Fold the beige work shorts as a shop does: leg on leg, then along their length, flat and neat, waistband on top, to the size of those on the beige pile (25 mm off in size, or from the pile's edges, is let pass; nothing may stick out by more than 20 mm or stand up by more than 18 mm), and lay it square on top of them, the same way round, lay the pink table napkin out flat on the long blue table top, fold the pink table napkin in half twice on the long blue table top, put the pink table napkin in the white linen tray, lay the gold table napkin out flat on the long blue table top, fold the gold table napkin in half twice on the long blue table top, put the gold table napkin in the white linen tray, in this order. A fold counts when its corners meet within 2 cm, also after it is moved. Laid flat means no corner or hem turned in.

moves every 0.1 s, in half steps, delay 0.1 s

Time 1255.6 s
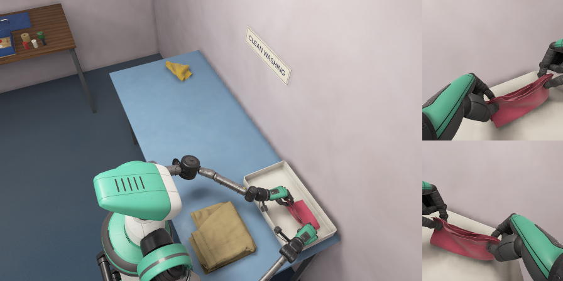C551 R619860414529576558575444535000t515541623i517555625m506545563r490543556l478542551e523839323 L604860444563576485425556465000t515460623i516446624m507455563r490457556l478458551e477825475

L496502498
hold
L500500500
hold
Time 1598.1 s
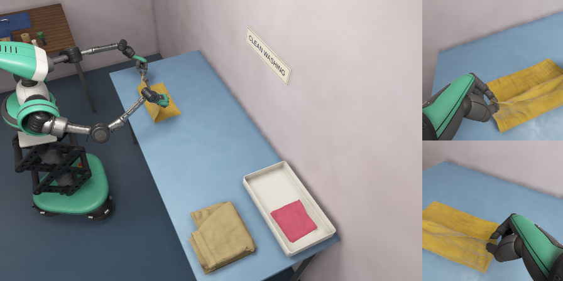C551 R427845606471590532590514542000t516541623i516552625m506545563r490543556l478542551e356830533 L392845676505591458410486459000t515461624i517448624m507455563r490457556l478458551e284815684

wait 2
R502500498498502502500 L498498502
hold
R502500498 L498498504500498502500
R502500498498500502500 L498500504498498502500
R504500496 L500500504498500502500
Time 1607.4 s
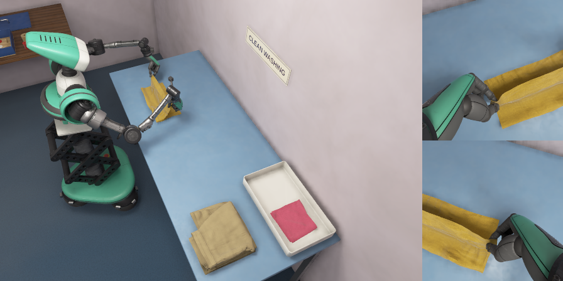C551 R442856610439578516577552536000t516541623i517552625m506545563r490543556l478542551e395841540 L405856684474578443423448464000t515461624i517448624m507455563r490457556l478458551e314820713

R500500500
hold
hold
R502502500498500500500 L502502502
R504504502 L504504502500500502500
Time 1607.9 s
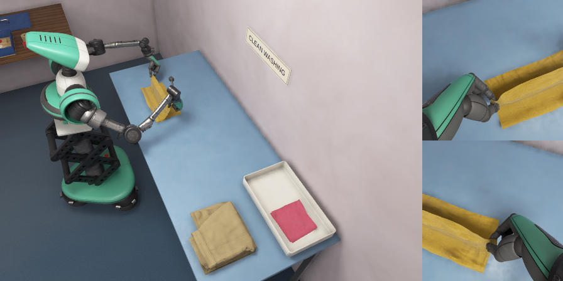C551 R442856610439577517577553536000t516541623i517552625m506545563r490543556l478542551e396841541 L405856685473577443423447464000t515461624i517448624m507455563r490457556l478458551e315820712

R504504504498500502500 L508506503498500504500
R506506506498500504500 L510506503
R508510505498500506500 L512510505498500504500
R510512505498502506500 L512512505498500504500
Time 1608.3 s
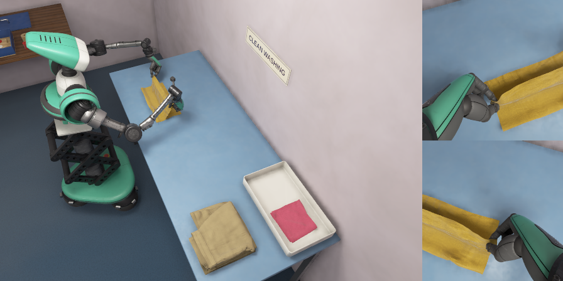C551 R443858611437576515576555535000t516541623i517552625m506545563r490543556l478542551e396840543 L407857685472576442424445465000t515461624i517447624m507455563r490457556l478458551e317820711

R510512507496500504500 L512512505496500506500
R510512507496500504500 L512512505
R510512507496500504500 L512512505498500504500
R510512507498500504500 L512512505498498506500
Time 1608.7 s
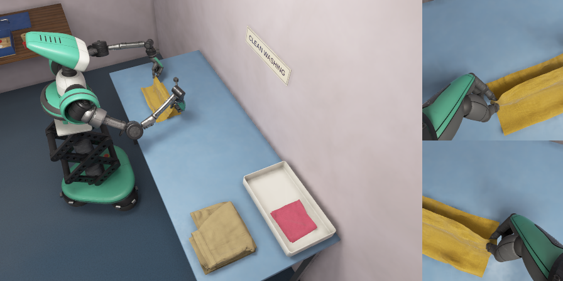C551 R445860612435574514574558534000t516541623i517552625m506545563r490543556l478542551e398838546 L409860686469574441426442466000t515461624i517447624m507455563r490457556l478458551e321821709

R510512507498500504500 L512512505498498506500
R510514507498502504500 L512514503498500504500
R508514507498502504500 L512516503498500504500
R508514507498500502500 L512514503
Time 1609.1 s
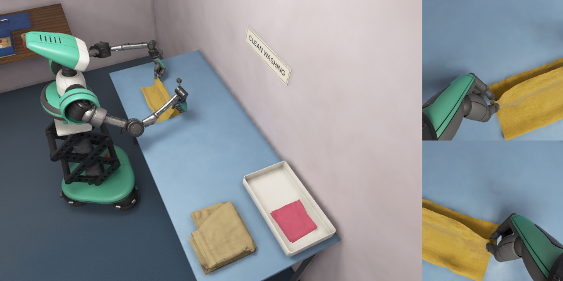C551 R447863614432572513572562533000t516541623i517552625m506545563r490543556l478542551e399836549 L412863687466572439429439467000t515461624i517448624m507455563r490457556l478458551e325821707

R510514505498500502500 L510514505498500502500
R510514505498500502500 L510514505498500502500
R508514505498500504500 L510514505498500504500
R508514507 L512514503
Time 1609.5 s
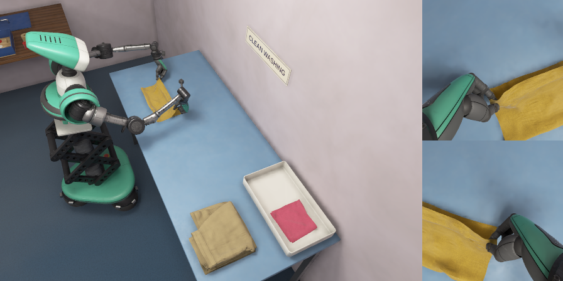C551 R449866615430570512570564532000t516541623i517552625m506545563r490543556l478542551e399835552 L414866688465570438430436468000t515461624i517448624m507455563r490457556l478458551e329821704

R508516507498500502500 L510514503500500504500
R510514505498500502500 L510514503
R508512505498500502500 L508514503498500502500
R506512506498500502500 L508512503498500502500
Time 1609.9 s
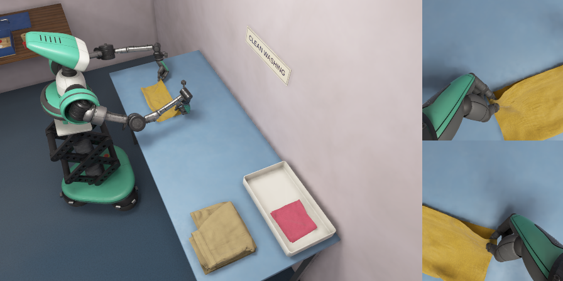C551 R452869617428569511568566531000t516541623i517552625m506545563r490543556l478542551e400832556 L417869689463569438432434468000t515461624i517448624m507455563r490457556l478458551e333821701

R506510504 L506508502
R504504502 L504506502
hold
R500500500
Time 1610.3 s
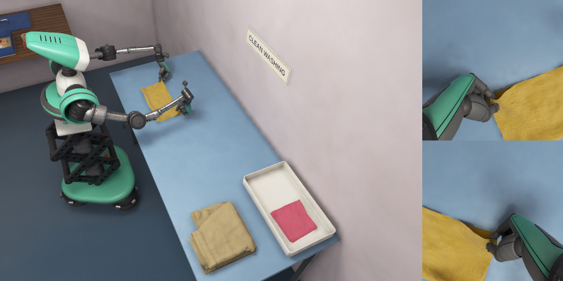C551 R453871617428568511568567531000t516541623i517552625m506545563r490543556l478542551e401831558 L418871690462568437432433469000t515461624i517448624m507455563r490457556l478458551e335821699

R500500500
R500500500500500502500
hold
hold
hold
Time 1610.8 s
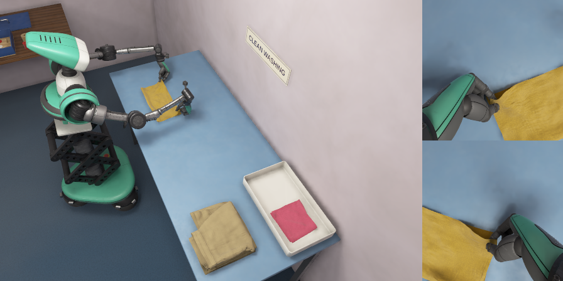C551 R453871617427568511567567531000t516541623i517552625m506545563r490543556l478542551e401830558 L418871690462568437432434468000t515461624i517448624m507455563r490457556l478458551e335821699

L498500498
R498502500 L496502500
L494504500500500502500
R498502500 L494504500
R498502498 L494504500
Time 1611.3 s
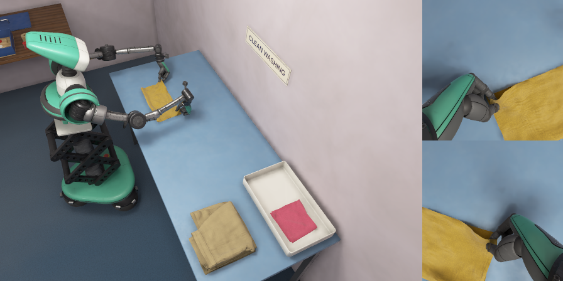C551 R452872618427568511567567531000t516541623i517552625m506545563r490543556l478542551e401831558 L417872690462568437433433468000t515461624i517448624m507455563r490457556l478458551e335821699

R498504498 L494502500
L496502500
L496500500
R500500500 L498500500
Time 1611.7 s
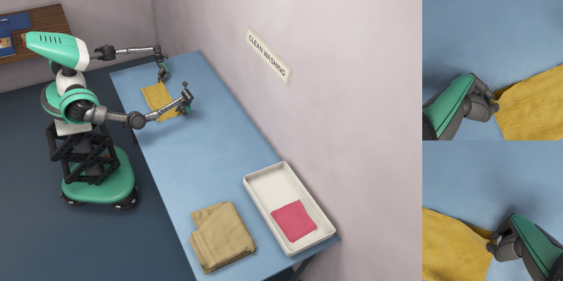C551 R452872617427568511567567531000t516541623i517552625m506545563r490543556l478542551e400831558 L416873690462568437433433468000t515461624i517448624m507455563r490457556l478458551e334822700

hold
R498500500
hold
hold
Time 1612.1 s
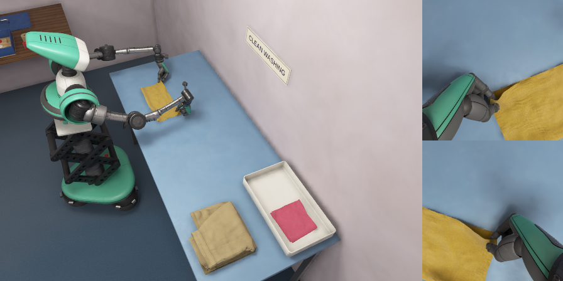C551 R452873617427568511567567531000t516541623i517552625m506545563r490543556l478542551e400831558 L416873690462568437433433468000t515461624i517448624m507455563r490457556l478458551e334822700

hold
R502498500t504529485i507469482r500500501 Lt504469484i505528484
R504496500502500500500t502519492i504479490m500499503r500499503l500500501 L502498502t502479492i503517492m500501503r500501502l501501503
R504496502t500500499i501499498m500499507r500498508l501498506 L504496502t501497499i500500499m500501507r500502507l501502507
R506498502t499496501i499504500r500499506l501498505 L504496504t500504501i499494501m500501510r500502506l500502505
R508496503500500498500t499489502i498510500r500499503l500499503 L506496506500502498500t500510501i498489501
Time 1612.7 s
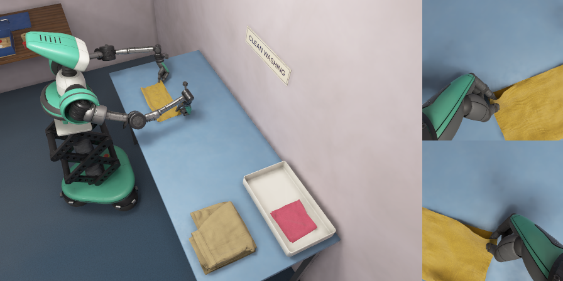C551 R453872617427568512567567531000t516541623i517553625m506544566r490541559l478541553e401831558 L417872690462568437433433468000t515461624i517447624m507456566r490458558l479460554e334822700

R510496503t499492502i499507501m500500502r500500502l500500502 L508496505t500508501i498492502m499500505r500500502l500500502
R512496503502500498500t500491501i499509500m500500502r500500502 L510496505500500498500t500507500i499493500r500500502
R512498501502500498500t500498500i500502500m500500502r500500502 L508498505t500502500i500498500
R510498503502500496500t500497500i499504500m500500502r500500502l500500502 L508498507502500498500t500503500i500497500r500500502l500500502
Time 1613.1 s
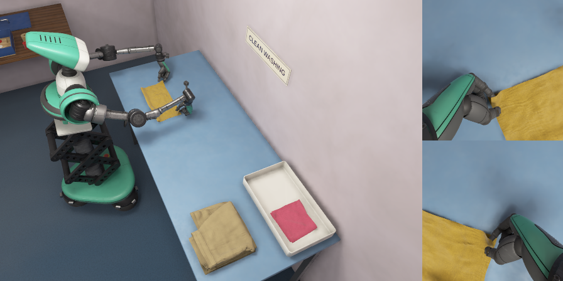C551 R455872618428568512568566532006t515532625i516562626m506544571r490541564l478540557e401828560 L418872691462568438432434469007t515469625i515437626m506457574r490459563l478461558e336821698

R510496503i500501500m500500502 L508496507502500496500
R510496503t500497500i500503500m500500502 L510496507t500502500
R510496503500500498500t500499500i500501500 L510496505t500502500i499498500r500501501l501500500
R510496503502500496500t500498500i499502500 L510496505502500496500
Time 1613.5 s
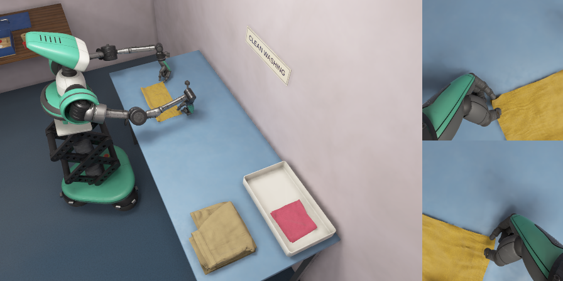C551 R457871619429569512569565532011t515529625i515565625m506544574r490541566l478540559e402826562 L420871693463569438431435469011t515472624i515435626m506457574r490459565l478461559e338820697

R512496501502500494500 L508496505504500494500
R510496501504500494500t500498500i500502500 L508496505504500494500t500501500i500498500
R510496503504500494500 L508496505502500496500t500502500
R510496503t500498500i500502500 L508496507502500496500i500498500
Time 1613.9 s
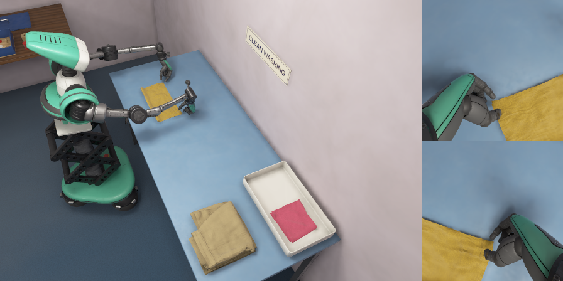C551 R460871620432572513571562533014t515527625i515566625m506544574r490541566l478540559e402824563 L423871694465572439429438468013t515473624i515434626m506457575r490460566l479461559e339819697

R510494503502500496500 L508494507504500494500i500498500
R508494501502500494500i500502500 L508494505t500501500
R506496502502500494500 L506496504502500496500
R504498500 L504496502
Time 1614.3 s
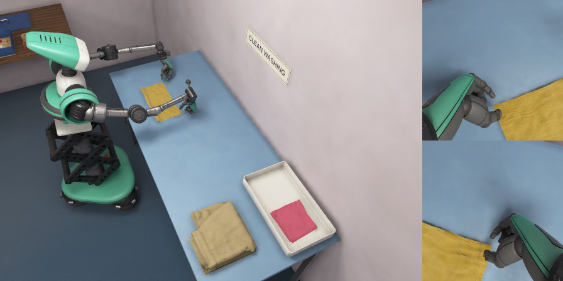C551 R462870620434574514573559534016t515525625i515568625m506544574r490541566l478540559e403824563 L425870696468574440427441467015t515475624i515432626m506457575r490460566l479461559e339818696

R504498500502500498500 L502498502502500498500
hold
R500498500
hold
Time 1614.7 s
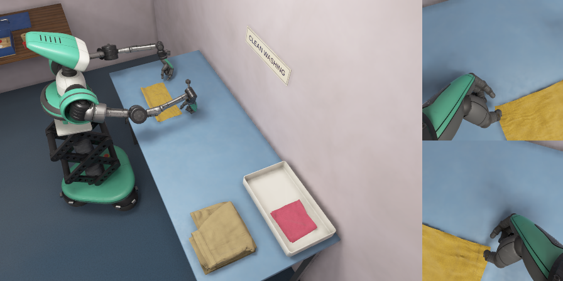C551 R463870620436575515574557535017t515525625i515569625m506544574r490541566l478540559e403824562 L425870696469575441426442466016t515475624i515431626m506457575r490460566l479461559e339818696

hold
R500494500500498498500 L500494500502498498500
R500486498502494494500 L500486502506496496500
R498478498501488488500 L498478504509496491500e474496526
R496474496503484484500 L496472502511494489500e468494532
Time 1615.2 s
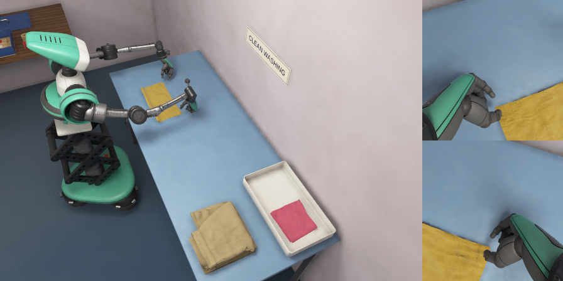C551 R463868620438577514575554537017t515525625i515569625m506544574r490541566l478540559e403824562 L426868696472577443425445463016t515475624i515431626m506457575r490460566l479461559e338819698

R496470496503480482500 L496466500515494489500
R496468496503480480500 L496466500517492487500
R494470498505478480500 L496470500517492487500
R492476497505478480500 L494476500517492487500
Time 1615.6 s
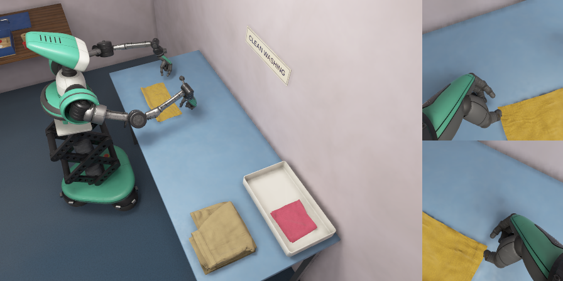C551 R463863619446584508576545547017t515525625i515569625m506544574r490541566l478540559e402827557 L425863697480584450423455455016t515475624i515431626m506457575r490460566l479461559e331817704

R490482497505478480500 L496482498517492487500
R490488497505478480500 L498488496517492487500
R488494497507478482500 L496494496517490489500
R486498497511476481500 L494496494517488491500
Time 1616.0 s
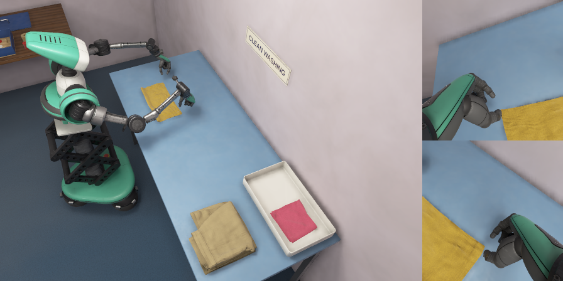C551 R461859619459591503573531561017t515525625i515569625m506544574r490541566l478540559e401831552 L425859697492591460422469446016t515475624i515431626m506457575r490460566l479461559e325817708

R480500499511476483500 L490498493520486493500
R478498497511476483500 L487498491520486493500
R474498500511476483500 L485498489518488493500
R472498500513476483500 L481500487518488493500
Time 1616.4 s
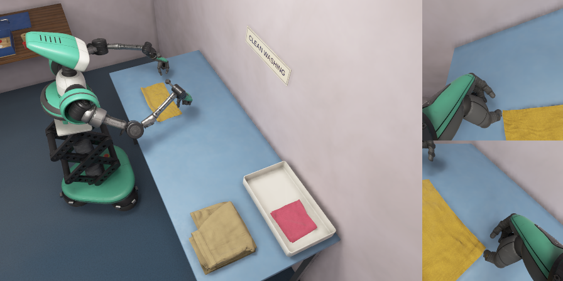C551 R458859618472596503563515576017t515525625i515569625m506544574r490541566l478540559e399837546 L423859696502597474427484434016t515475624i515431626m506457575r490460566l479461559e321817710

R470498500513478483500 L481498485518488493500
R472500498511478483500e484518465 L481498485520486493500
R472500500511476483500 L481500485520486493500
R472500500511476485500 L483500485518488493500
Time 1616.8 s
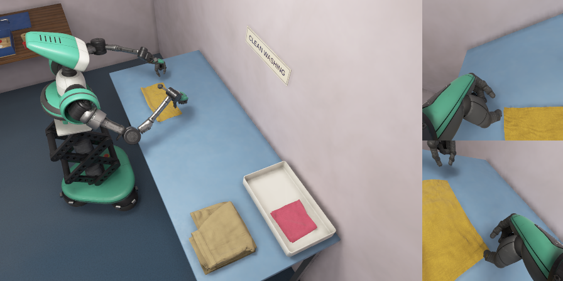C551 R452859618484598508550501586017t515525625i515569625m506544574r490541566l478540559e395842539 L419859694509599488433497426016t515475624i515431626m506457575r490460566l479461559e318818711

R474500502511476485500 L483500487518488493500
R476500502511476483500 L483500485520486493500
R472504502515476485500 L483506481520484495500
R468510500517478487500 L480512475522482497500e521506489
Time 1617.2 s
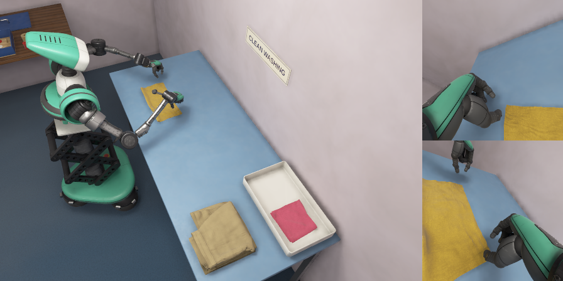C551 R447859619494599514534489594017t515525625i515569625m506544574r490541566l478540559e391845534 L416859691515599503441511420016t515475624i515431626m506457575r490460566l479461559e318819711

R468518500517478489500 L478518473522482499500
R470524502519478489500 L480522471522482499500
R476528504519478489500 L482528475522480499500
R482528503517480489500 L489528481520482497500
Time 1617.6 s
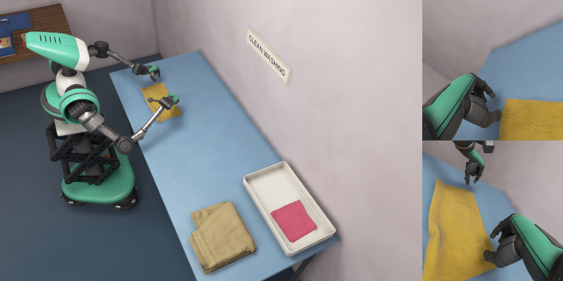C551 R441862620499597525519476595017t515525625i515569625m506544574r490541566l478540559e385850528 L412862687516597518451523416016t515475624i515431626m506457575r490460566l479461559e323821708

R490530501511484491500 L493530488514486499500
R494532500508490495500 L498532496510492499500
R498528500 L500528498
R500522500 L500522500
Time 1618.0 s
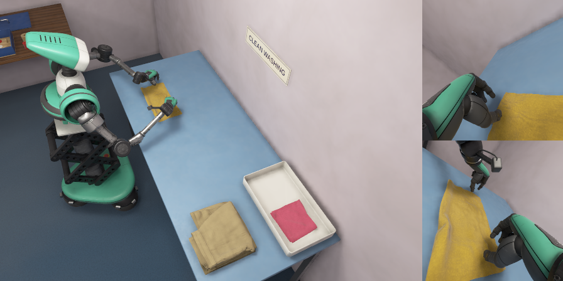C551 R439869621502594534505466594017t515525625i515569625m506544574r490541566l478540559e381854527 L410870685515594531460534415016t515475624i515431626m506457575r490460566l479461559e327826703

R500512500
L498504500
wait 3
R500500500 L500500500
R500502500 L500502500
L500504500
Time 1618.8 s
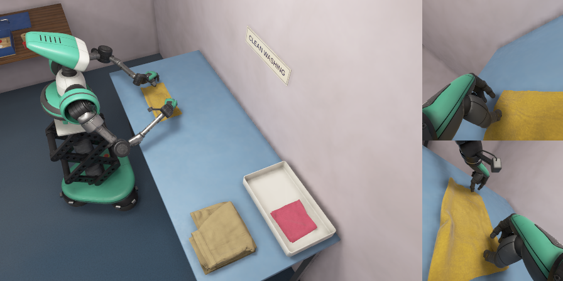C551 R439872621502594534505466594017t515525625i515569625m506544574r490541566l478540559e380854527 L410872685515594531460534415016t515475624i515431626m506457575r490460566l479461559e327827703

R498504500 L500504500
L500502500
R500502500 L500502500
R500502500 L500504500
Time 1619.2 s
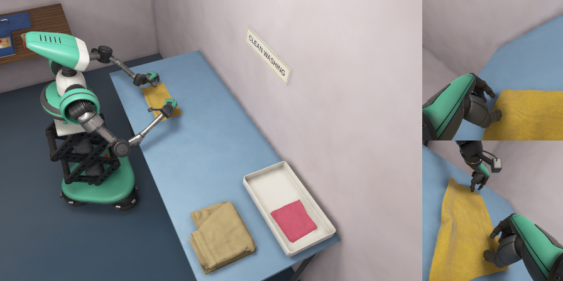C551 R439873621502594534505466594017t515525625i515569625m506544574r490541566l478540559e379855527 L410873685515594531460534415016t515475624i515431626m506457575r490460566l479461559e327827703

hold
R500502498
hold
hold
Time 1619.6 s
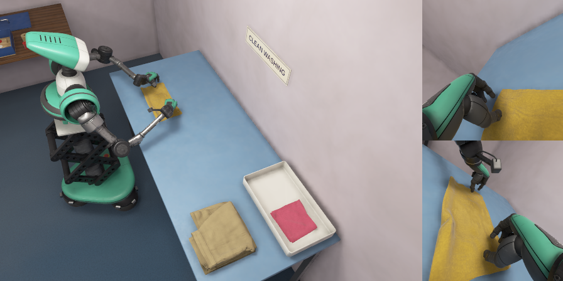C551 R439873621502594534505466594017t515525625i515569625m506544574r490541566l478540559e379855527 L410873685515594531460534415016t515475624i515431626m506457575r490460566l479461559e327827703

hold
L500500500
R500500500 L500502500
R500502500
L498504500
R498502500
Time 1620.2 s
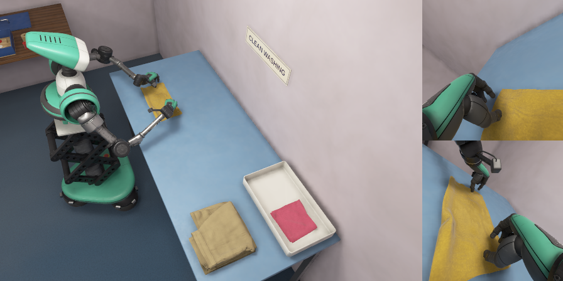C551 R439873620502594534506466594017t515525625i515569625m506544574r490541566l478540559e379855527 L411874685515594531460534415016t515475624i515431626m506457575r490460566l479461559e327828702

hold
L500500500t500501500
hold
R500500500
hold
R500502500 L500502500
hold
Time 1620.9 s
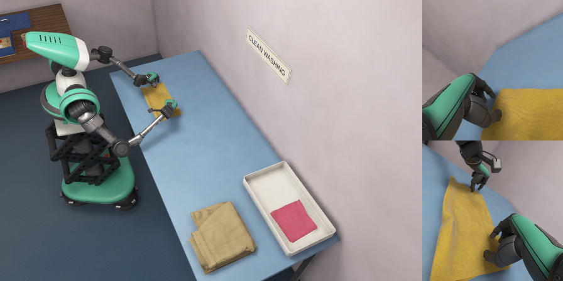C551 R439874620502594534505466594017t515525625i515569625m506544574r490541566l478540559e379855527 L410874685515594531460534415016t515475624i515431626m506457575r490460566l479461559e327828702

R500504500 Lt500502500
L500502500
Rt501499500
L500502500
Rt501498500 Lt501503501
hold
R498502500500502500500 L502502500
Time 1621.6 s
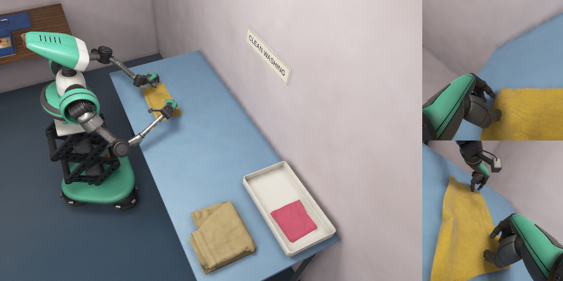C551 R439874620502594534506466594016t515525624i515569625m506544574r490541566l478540559e379855527 L410874685515594531460534415015t515474624i515431626m506457575r490460566l479461559e327828702

R494502498500504500500 L506502502500504500500
R490502495500508500500t501498500 L510502503500510500500
R485502491500514500500t501497500 L516502505500514500500
R481502489500518500500 L520504505500516500500t501503501
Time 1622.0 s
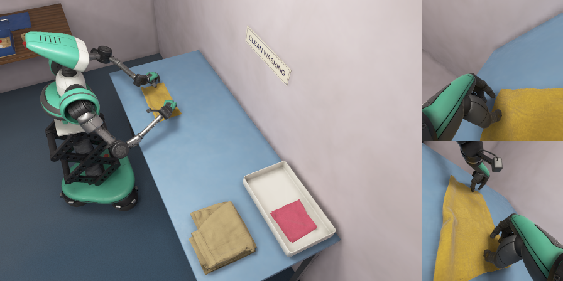C551 R437874620503594534509466594016t515526624i515569625m506544574r490541566l478540559e378856526 L412874685516594530456534417016t515475624i515431626m506457575r490460566l479461559e327828703

R475502490500520502500 L524502504500520500500
R475504490500522502500 L526502504500522500500
R475504490500522500500t501497501 L528504504500524500500
R473502490500522500500t501496501 L528504504500524500500t502502500
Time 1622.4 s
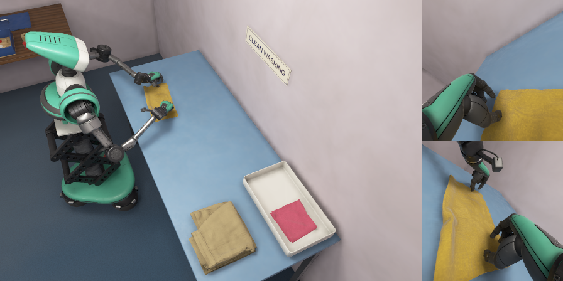C551 R433874617508594533523466591016t515526624i515569625m506544574r490541566l478540559e372857520 L417874686520594527445534424017t514476625i515431626m506457575r490460566l479461559e325826704

R471502492500524500500 L528504502500524500500
R474502494500524500500t501495501 L530502500500522498500
R474504494500522500500 L530502500500522498500
R472504494500522500500 L530502498502524498500
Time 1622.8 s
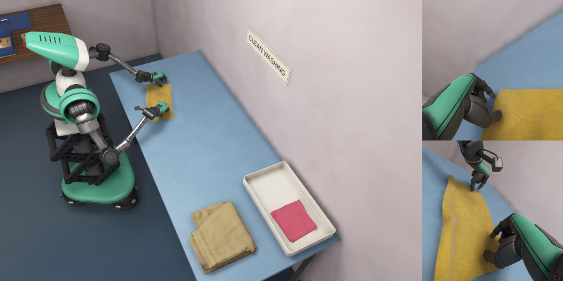C551 R428874616513594531536466587016t515525624i515569625m506544574r490541566l478540559e364860516 L422874686524594524434533432017t515476624i515431626m506457575r490460566l479461559e324825706

R472504496500522502500t501495501 L528502496502524500500
R472504498500524502500 L528502494500522500500t502501500
R472504498500524500500t501494501 L530504494500522500500
R472504500500524500500 L530502492500524498500
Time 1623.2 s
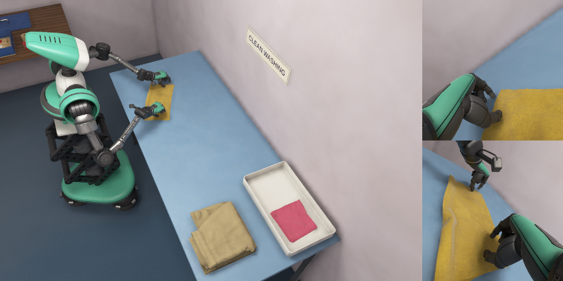C551 R422874615519594529551466579016t515525624i515569625m506544574r490541566l478540559e356863516 L429874684527594520423534445017t515476624i515431626m506457575r490460566l479461559e324824706

R472504500500522500500 L527502490500524498500
R472504502500522500500 L527502490500522500500
R472504502500522500500 L527502488500522500500
R472504504500524502500 L527502486500524498500t500501501
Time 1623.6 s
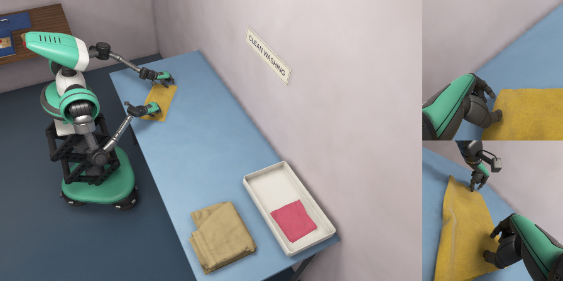C551 R416874614523594526563465569017t515525624i515569625m506544574r490541566l478540559e346867520 L435874682530594515415534459017t516476624i515431626m506457575r490460566l479461559e325823706

R474502504500524502500t501495501 L525502486500524498500
R474504506498524500500 L525502484498522500500
R474504508498522500500 L525504484498522500500
R472504508500522500500 L525504482500522500500
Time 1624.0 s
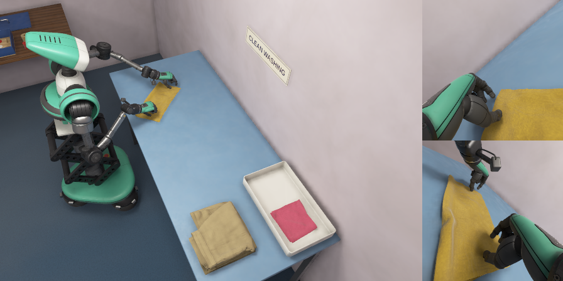C551 R411874615527594521574466558018t515524624i515569625m506544574r490541566l478540559e336870526 L440874679532594509410534473016t515475625i515431626m506457575r490460566l479461559e326822706

R475504510500522500500 L525504482500522500500
R475504510500524502500 L525504480500524500500t501502500
R477504510500524502500 L523504480500524498500
R477502512500524500500 L523504478500522498500
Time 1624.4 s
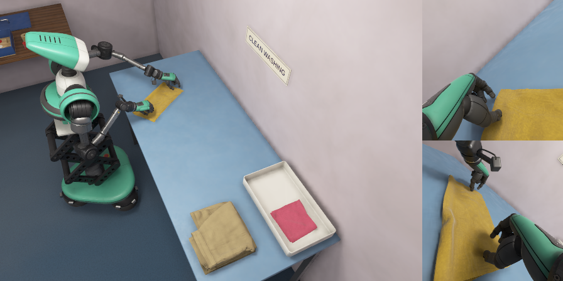C551 R406874617530594517583466545018t515524624i515569625m506544574r490541566l478540559e326871534 L445874675533594504406534489016t515475625i515431626m506457575r490460566l479461559e329820704

R477502514500522500500t501496501 L523502476500522500500
R477504514500522500500 L520502475500522500500
R479504513500524500500 L518502475500522500500
R477504516500524500500 L518504475500522500500t501502500
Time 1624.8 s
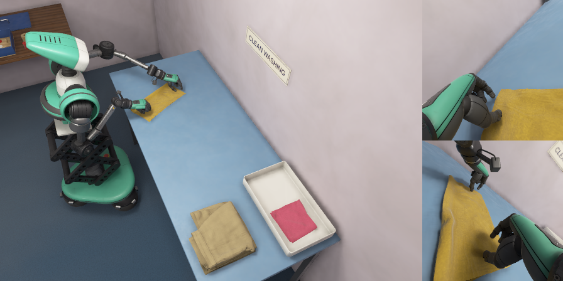C551 R401874619532594512589465531018t515524625i515569625m506544574r490541566l478540559e318871541 L449874670534594498406534504016t515475624i515431626m506457575r490460566l479461559e333818702

R479504517500522500500 L518504475500524500500
R500500500500500500500t501496501 L500500500500500500500
hold
hold
Rt500497500
